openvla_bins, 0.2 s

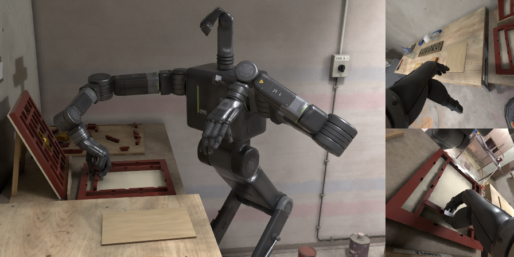R -341 159 1514, -8 97 24, 99 6 11, 7, tips 15 35 124, 24 57 126, 6 58 125, -10 43 56, -22 42 51. L 73 46 1251, -2 95 30, 70 -20 69, 96, tips 15 12 123, 21 -106 124, 4 -106 125, -13 -107 122, -28 -104 102. Base. Camera 1497, 2 -95 -30

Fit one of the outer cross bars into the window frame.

128 129 129 134 128 129 0 128 128 128 128 128 128 128 128 128 128 128 128 128 128 128 128 128 128 128 128 128 255 128 128 128 128 128 128 128 128 128 128 128 128 128 128 128 128 128 128
